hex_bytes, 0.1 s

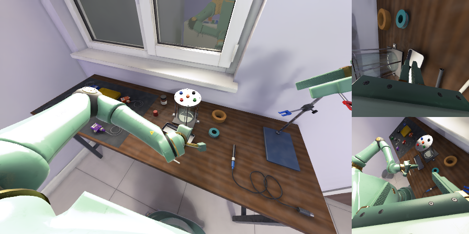R 290 149 215, -73 64 24, 57 38 73, 110. L 52 468 288, 33 73 60, -36 69 -63, 8. Camera 1284, 0 75 66, 100 0 0

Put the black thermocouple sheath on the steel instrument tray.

80080080080080080000080581D8337757F17F6F4A
